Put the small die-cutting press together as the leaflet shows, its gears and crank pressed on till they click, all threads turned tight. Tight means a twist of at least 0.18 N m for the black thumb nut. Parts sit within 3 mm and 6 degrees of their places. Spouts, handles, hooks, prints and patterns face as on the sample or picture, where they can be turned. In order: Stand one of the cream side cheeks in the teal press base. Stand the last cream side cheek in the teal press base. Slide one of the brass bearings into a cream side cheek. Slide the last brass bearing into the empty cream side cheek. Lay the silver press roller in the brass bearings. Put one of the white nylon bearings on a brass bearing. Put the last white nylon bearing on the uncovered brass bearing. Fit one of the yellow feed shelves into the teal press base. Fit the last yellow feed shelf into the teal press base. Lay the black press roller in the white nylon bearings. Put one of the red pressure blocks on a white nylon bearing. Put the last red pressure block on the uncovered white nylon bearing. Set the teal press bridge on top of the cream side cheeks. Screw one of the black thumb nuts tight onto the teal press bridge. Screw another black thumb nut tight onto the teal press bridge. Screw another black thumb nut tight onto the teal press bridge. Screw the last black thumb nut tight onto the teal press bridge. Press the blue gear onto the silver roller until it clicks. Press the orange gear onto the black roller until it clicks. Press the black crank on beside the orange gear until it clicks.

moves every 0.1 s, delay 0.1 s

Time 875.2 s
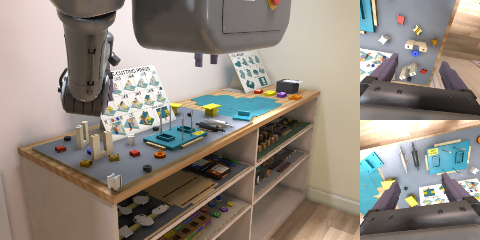C518 R527550578500600500437500422094e581447539 L434572506500600500437500422094e451544424

hold
R500498500 L500498500
R500493500e500493500 L500493500e500493500
R500486500e500485500 L500485500e500485500
R500479501e500480500 L500479501e500480500
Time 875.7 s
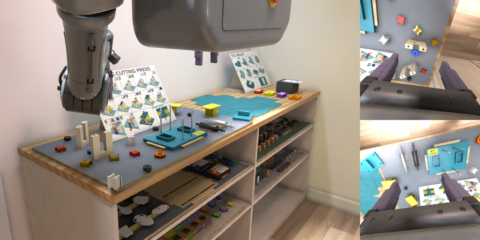C518 R527548578500600500437500422094e581446538 L434569506500600500437500422094e451543424

R500475500e501478499 L500475500e499479501
R500475500e501478499 L500475500e499479501
R500479500e500479500 L500479500e499479500
R500481500e500480500 L500481500e500479500
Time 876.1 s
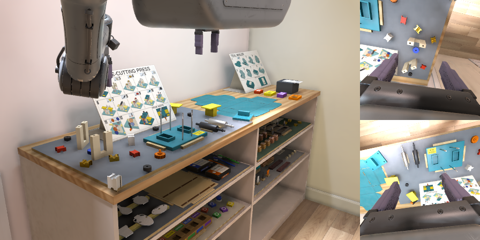C518 R527537578500600500437500422094e582437538 L434559506500600500437500422094e451534424

R500481500e500480500 L500481500e501480500
R500481500e500480500 L500481500e501480500
R500480500e500480500 L500480500e500480500
R500480500e500480500 L500480500e500480500
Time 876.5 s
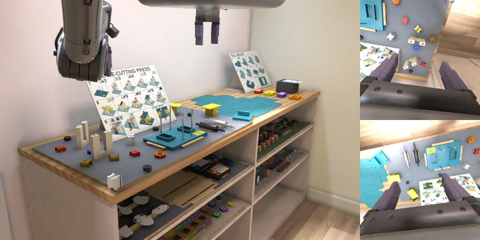C518 R527528578500600500437500422094e582428538 L434550506500600500437500422094e451525424

R500480500e500480500 L500480500e500480500
R500480500e500480500 L500481500e500480500
R500484500e499482501 L500484500e501481499
R500491500e499487502 L500491500e501486499
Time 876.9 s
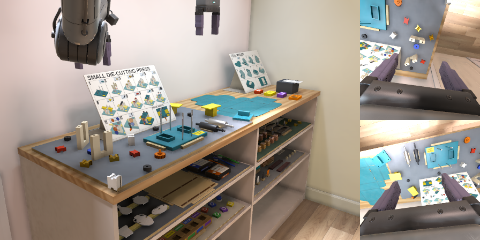C518 R527520578500600500437500422094e582419538 L434541506500600500437500422094e451516424

hold
hold
hold
hold
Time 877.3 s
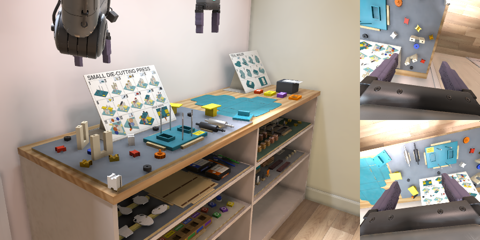C518 R527518578500600500437500422094e581416539 L434540506500600500437500422094e451513424

hold
B501498500
B502493500
B505485500
B508476500
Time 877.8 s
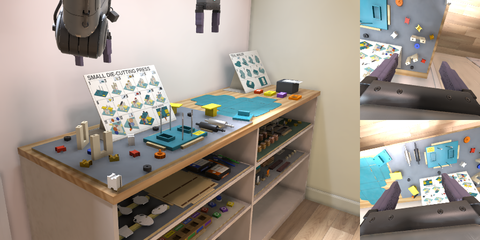C518 R528519580500600500437500422094e582416540 L434540508500600500437500422094e451513425

R500499501 B510467500
B512459500
B515453500
L500499501 B517447500
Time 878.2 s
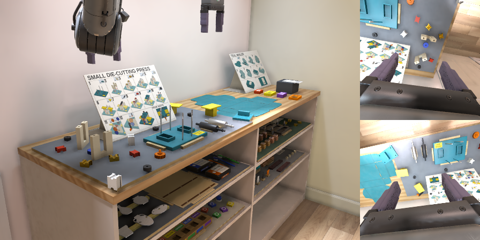C518 R533519592500600500437500422094e587416553 L439540520500600500437500422094e457513438

B518443500
B519439500
B520436500
B520434500
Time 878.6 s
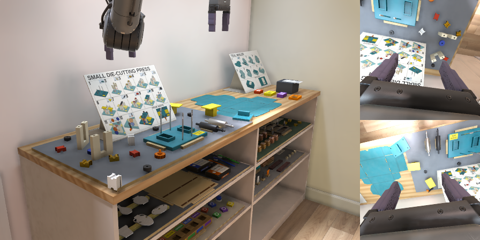C518 R542518617500600500437500422094e596416577 L449540545500600500437500422094e466513462

B520434500
B520435500
B520438500
B519441500
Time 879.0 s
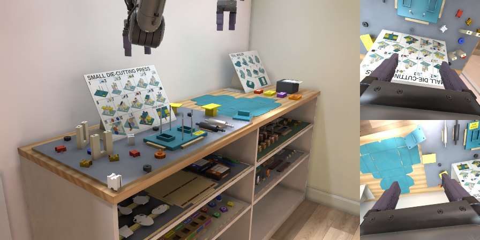C518 R555518649500600500437500422094e608416605 L462540577500600500437500422094e478513491

B518445500
B516450500
B513457500
B511464500
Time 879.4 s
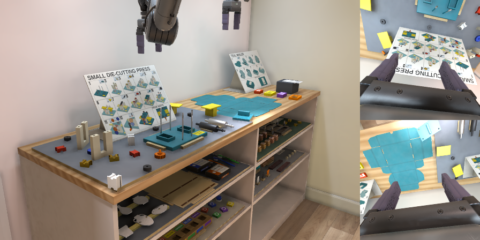C518 R564518672500600500437500422094e617416630 L470540600500600500437500422094e487513515

B509471500
B507479500
B504488500
hold
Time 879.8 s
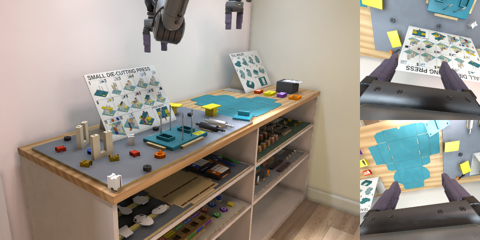C518 R569518683500600500437500422094e622416643 L475540611500600500437500422094e492513528

hold
B500500500
hold
R499500501500499501500
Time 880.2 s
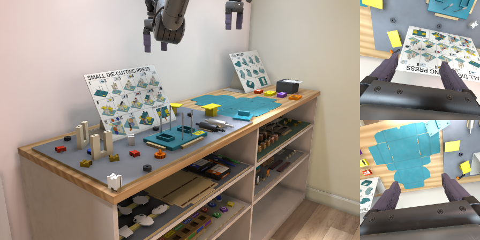C518 R569518683500600500437500422094e623416643 L475540611500600500437500422094e492513529

R498501501500498502500
R497502503500498503500e506508501
R496503504500497504500e509512501
R494504504500496505500e509514501
